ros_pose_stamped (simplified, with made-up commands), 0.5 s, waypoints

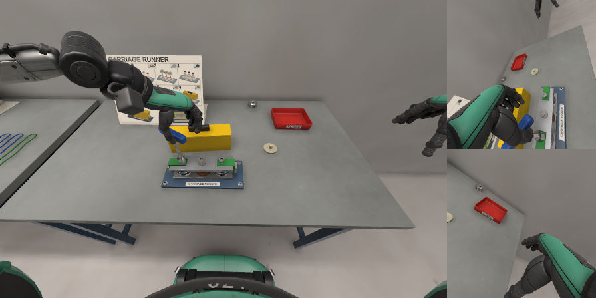R 428 -479 1021, 1 0 -100, 99 -14 1, 96, tips 15 -12 123, 21 106 124, 4 106 125, -13 107 122, -28 104 102. L 422 110 1018, 0 -1 -100, -64 77 -1, 53, tips 15 -12 124, 21 -79 125, 4 -79 125, -12 -80 121, -28 -84 109. Base. Camera 138 2 1289, 65 2 -76, 2 -100 0
right_pose: {position: {x: 0.4277, y: -0.4792, z: 1.0209}, orientation: {x: 0.757, y: 0.654, z: 0.001, w: 0.002}}
right_gripper: {position: 0.0960}
right_thumb: {thumb_x: 0.0150, thumb_y: -0.0121, thumb_z: 0.1230}
right_index: {index_x: 0.0211, index_y: 0.1057, index_z: 0.1242}
right_middle: {middle_x: 0.0040, middle_y: 0.1064, middle_z: 0.1253}
right_ring: {ring_x: -0.0125, ring_y: 0.1068, ring_z: 0.1216}
right_little: {little_x: -0.0282, little_y: 0.1044, little_z: 0.1022}
left_pose: {position: {x: 0.4221, y: 0.1103, z: 1.0176}, orientation: {x: 0.340, y: -0.940, z: 0.005, w: 0.000}}
left_gripper: {position: 0.0528}
left_thumb: {thumb_x: 0.0150, thumb_y: -0.0116, thumb_z: 0.1244}
left_index: {index_x: 0.0210, index_y: -0.0794, index_z: 0.1254}
left_middle: {middle_x: 0.0040, middle_y: -0.0794, middle_z: 0.1250}
left_ring: {ring_x: -0.0124, ring_y: -0.0798, ring_z: 0.1213}
left_little: {little_x: -0.0277, little_y: -0.0836, little_z: 0.1093}
base: {forward: 0.0000, left: 0.0000, turn_left: 0.000}

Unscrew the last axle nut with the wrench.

right_pose: {position: {x: 0.4276, y: -0.4791, z: 1.0209}, orientation: {x: 0.757, y: 0.654, z: 0.002, w: 0.002}}
right_thumb: {thumb_x: 0.0149, thumb_y: -0.0120, thumb_z: 0.1231}
right_index: {index_x: 0.0211, index_y: 0.1056, index_z: 0.1242}
right_middle: {middle_x: 0.0039, middle_y: 0.1063, middle_z: 0.1253}
right_ring: {ring_x: -0.0126, ring_y: 0.1067, ring_z: 0.1216}
right_little: {little_x: -0.0282, little_y: 0.1043, little_z: 0.1022}
left_pose: {position: {x: 0.4278, y: 0.1475, z: 1.0122}, orientation: {x: 0.430, y: -0.903, z: 0.006, w: 0.000}}
left_gripper: {position: 0.0369}
left_thumb: {thumb_x: 0.0157, thumb_y: -0.0248, thumb_z: 0.1235}
left_index: {index_x: 0.0210, index_y: -0.0714, index_z: 0.1252}
left_middle: {middle_x: 0.0040, middle_y: -0.0755, middle_z: 0.1250}
left_ring: {ring_x: -0.0124, ring_y: -0.0748, ring_z: 0.1213}
left_little: {little_x: -0.0277, little_y: -0.0767, little_z: 0.1093}
base: {forward: 0.0000, left: -0.0001, turn_left: 0.000}
